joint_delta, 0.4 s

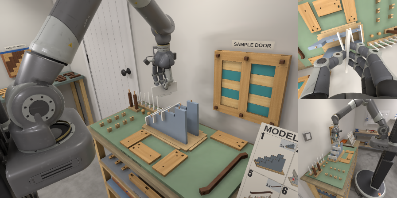R joints -6 34 20 93 -25 61 -71, 607 235 298, 1 9 -100, 13 99 9, 1, tips 0 -13 175, 30 11 177, 0 11 177, -30 11 178. Torso joints 881. Base. Camera 93 -557 647, 43 81 -41, 86 -50 -11

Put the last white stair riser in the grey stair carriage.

R599522529477479531257499t500527484i500485494m500486493r500485494
